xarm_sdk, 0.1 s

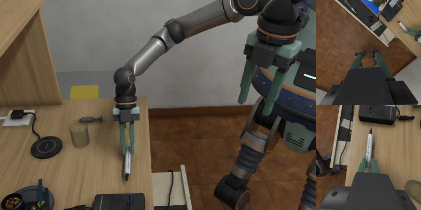R 465 -368 31, 35 35 -87, 70 -71 0, 14. L 417 -30 355, 3 -3 -100, -1 -100 3, 42. Camera 892 135 697, -60 -53 -60, -66 75 0
right.set_servo_cartesian([465.3, -367.7, 31.1, -179.8, -29.7, 44.6])
right.set_gripper_position(144)
left.set_servo_cartesian([416.7, -29.8, 355.2, 178.1, -1.7, -0.6])
left.set_gripper_position(446)

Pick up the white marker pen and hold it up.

right.set_servo_cartesian([471.4, -357.9, 70.3, -179.6, -32.8, 42.2])
right.set_gripper_position(5)
left.set_servo_cartesian([434.7, -46.7, 339.4, 173.3, -6.2, -2.6])
